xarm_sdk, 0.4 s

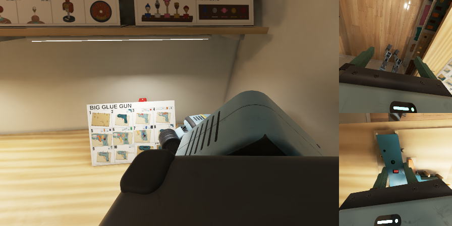R 209 -382 49, -13 15 -98, 79 61 -1, 43. L 456 252 381, 0 0 -100, 41 -91 0, 110. Base. Head -70 34. Camera 119 -83 603, 28 -78 -55, -94 -34 0
right.set_servo_cartesian([209.3, -381.5, 49.4, -179.4, -11.4, 127.5])
right.set_gripper_position(331)
left.set_servo_cartesian([455.7, 252.2, 380.8, 179.7, 0.1, 24.2])
left.set_gripper_position(850)
base.move(0.0, 0.0, 0.0)
head.move(-70.3, 33.5)

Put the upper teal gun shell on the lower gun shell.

right.set_servo_cartesian([209.7, -382.4, 43.6, -179.5, -11.5, 127.5])
right.set_gripper_position(250)
left.set_servo_cartesian([455.8, 252.0, 380.6, 179.7, 0.1, 24.2])
base.move(0.0, -0.1, 0.0)
